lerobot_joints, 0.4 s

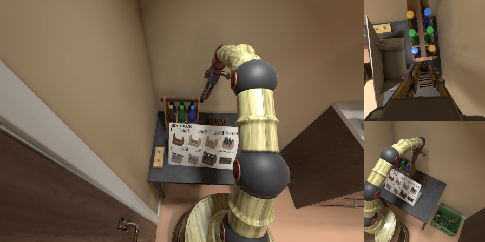R joints 12 30 25 61 14 64 -92, 745 -95 1082, 5 21 -98, 96 -28 -1, 30. Torso joints 279. Base. Camera 55 175 1763, 59 -11 -80, -18 -98 0
{"j1.pos": 12.5, "j2.pos": 30.0, "j3.pos": 24.6, "j4.pos": 61.0, "j5.pos": 14.1, "j6.pos": 64.4, "j7.pos": -92.2, "grip.pos": 22, "t1.pos": 279.4, "forward.pos": 0.0, "left.pos": 0.0, "turn_left.pos": 0.0}

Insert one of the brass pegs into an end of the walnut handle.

{"j1.pos": 6.6, "j2.pos": 22.2, "j3.pos": 25.4, "j4.pos": 67.5, "j5.pos": 11.7, "j6.pos": 62.4, "j7.pos": -69.9, "grip.pos": 25, "t1.pos": 279.4, "forward.pos": -0.1, "left.pos": 0.0, "turn_left.pos": 0.0}
